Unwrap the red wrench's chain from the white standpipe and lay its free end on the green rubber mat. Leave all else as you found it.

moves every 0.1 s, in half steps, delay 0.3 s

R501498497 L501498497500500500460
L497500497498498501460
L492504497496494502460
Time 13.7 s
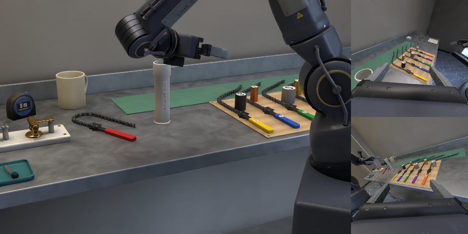C520 R659576548414526545551533579110e709498475 L519566542564529571576494435110e536493493

L479510498490486502500
L469516499482478504460
L457522497476470504460
L450528496471466504462
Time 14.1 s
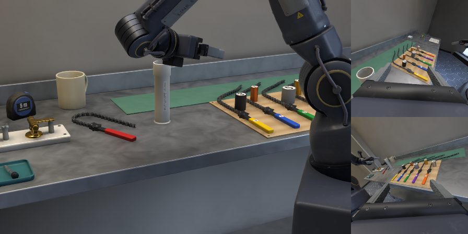C520 R659576548414526545551533579110e709497475 L517567542560532573579493439085e537493493

L446530496469464505500
L443530495469462505500
L442530493469462505500
L444530492468462506500
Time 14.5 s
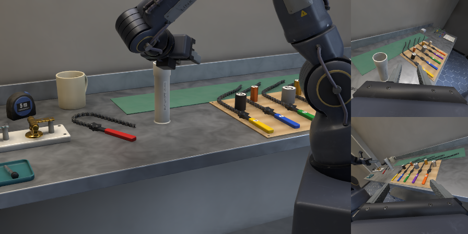C520 R659576548414526545551533579110e709497475 L507573542542549577591485460032e540492493

L445530494468462508500
L447532495468462508500
L447536493468462506500
L447536495468462506500
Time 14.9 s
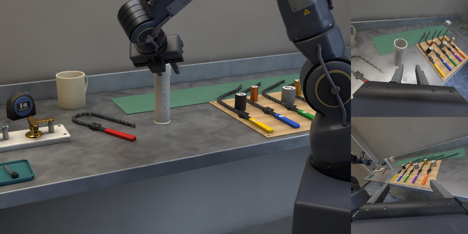C520 R659576548414526545551533579110e709497475 L495579541519567572598483489032e543490492

L450538496468462506500
L455538498470464507500
L463536501476470506500
L471536504482478504500
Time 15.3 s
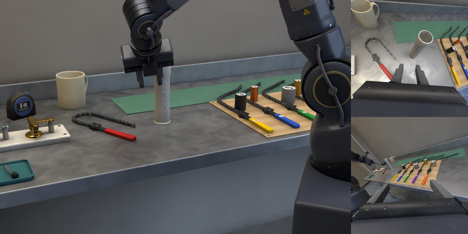C520 R659576548414526545551533579110e709497475 L484588540499582557597488520032e544490493

L481532506490488502500
L490524507496494502500
L497512503
hold
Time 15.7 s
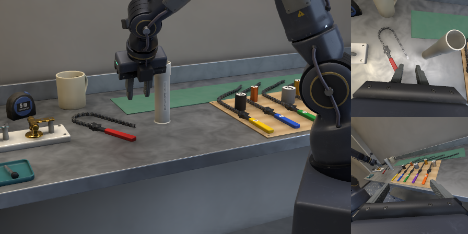C520 R659576548414526545551533579110e709497475 L478595541488589544593494536032e540492495

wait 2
L501500497
L500502500
L498512505
L497524512
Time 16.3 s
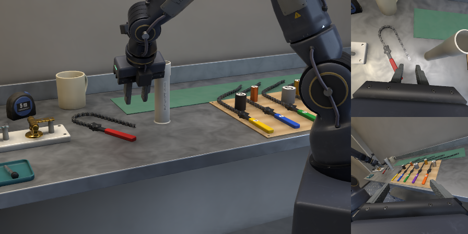C520 R659576548414526545551533579110e709497475 L477597542487589544593495537032e539492495

L494544520
L492556526
L493558527e454532514
L493550523e458530510
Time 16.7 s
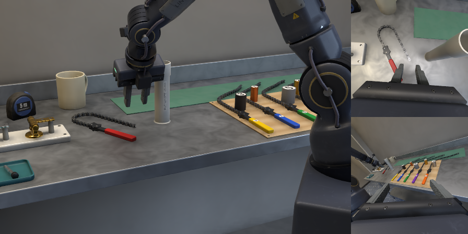C520 R659576548414526545551533579110e709497475 L477600544487589544593495537032e537494496

R501500497 L495538518
L497528512
L500518509
L499510503500500500500
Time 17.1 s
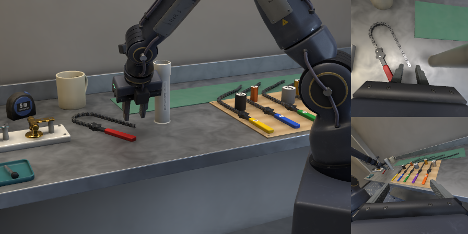C520 R659576548414526545551533579110e709497475 L475612550488589544593495537032e526501500

R501498497 L500502500
hold
hold
hold
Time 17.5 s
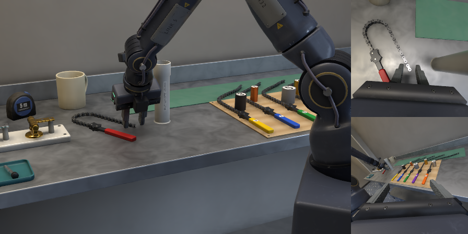C520 R659576548414526545551533579110e709498476 L474616552488589544593495537032e524503501

hold
hold
L500496496
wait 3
L501498497500500500468
hold
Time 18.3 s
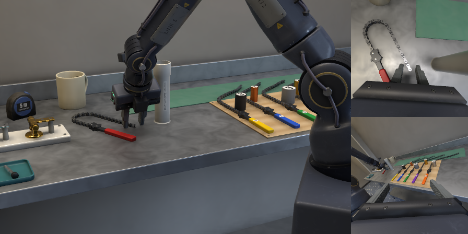C520 R659576548414526545551533579110e709498475 L474616551488589544593495537032e524503501

hold
hold
hold
hold
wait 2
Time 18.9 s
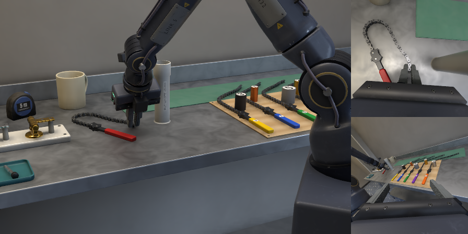C520 R659576548414526545551533579110e709498476 L474616551488589544593495537008e524503501

L499494503501502497500
L495488509502504495500
L488484521505510487500
L482484532507514481500
L475488551505518478500
L473492567504522479500
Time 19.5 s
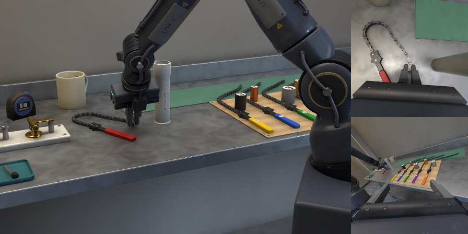C520 R659576548414526545551533579110e709498475 L474615552490589545593493536008e524503501

L479498580500520485500
L489498588497518493500
L506496592496510500500
L520496592497504503500
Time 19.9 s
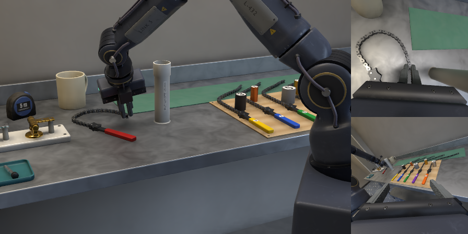C520 R659576548414526545551533579110e709498475 L469613563508588547595478524008e517511506

L529498584497488508500
L533498573499476512500
L531496554498468514500
L528496542496468515500
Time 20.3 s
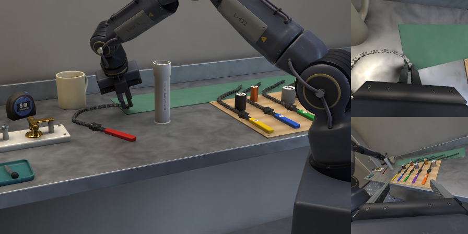C520 R659576548414526545551533579110e709497475 L470613584514589544596477517008e516520518

L525500535495468513500
L522504530495470513500
L516506521496474511500e534496531
L513504514497480508500
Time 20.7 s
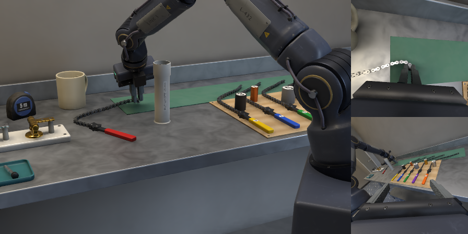C520 R659576548414526545551533579110e709497475 L475613594498590543592485535008e523516524

L509502509498486505500
L507500506497492503500
L503500501
hold
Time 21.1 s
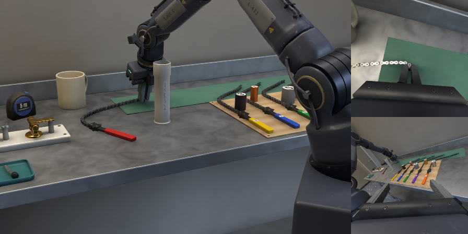C520 R659576548414526545551533579110e709498475 L479615599484591538585493552008e531515530

hold
hold
hold
L501498497500500500532
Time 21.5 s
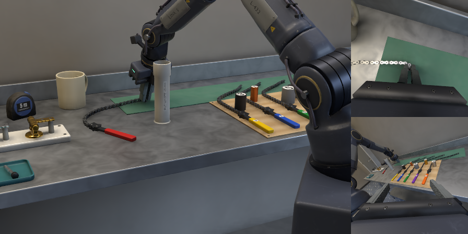C520 R659576548414526545551533579110e709497475 L479615600481591536583495555008e533515532

hold
hold
hold
hold
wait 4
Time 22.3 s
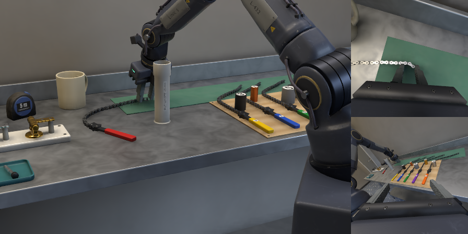C520 R659576548414526545551533579110e709498475 L479615600481591536583495555036e533515532

hold
hold
hold
hold
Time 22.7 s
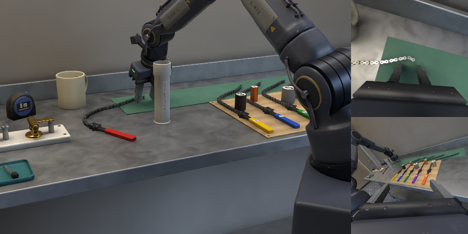C520 R659576548414526545551533579110e709497475 L479615600481591536583495555040e533515532

L502484499
L501468497
L503442497502504504500
L506422493502508505500
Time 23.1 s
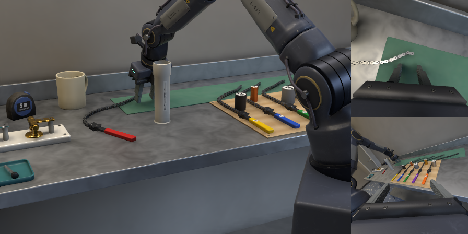C520 R659576548414526545551533579110e709498475 L479615600482591536583495555040e533515532

L510408489502512505500
L512404483502512505500
L517408479501512506500
L518414477501512506500
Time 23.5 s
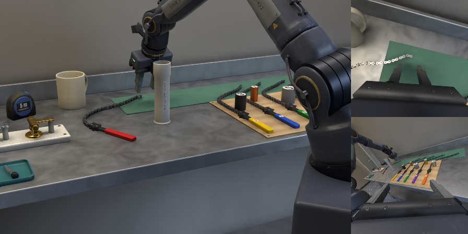C520 R659576548414526545551533579110e709497475 L480605600481591538585496553040e535510529

L515436480
L509458487501504502500
L506480493
L501492497500502500500
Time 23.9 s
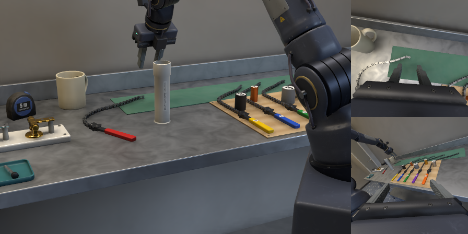C520 R659576548414526545551533579110e709498475 L483586596480589540589499545040e540500519

hold
hold
hold
hold
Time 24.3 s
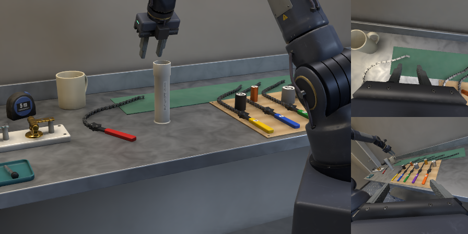C520 R659576548414526545551533579110e709498475 L484581595480589541590500543040e542498516

hold
hold
hold
hold
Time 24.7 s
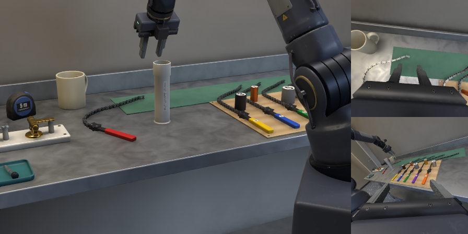C520 R659576548414526545551533579110e709498475 L484581595480589541590500543040e542498516

hold
hold
hold
hold
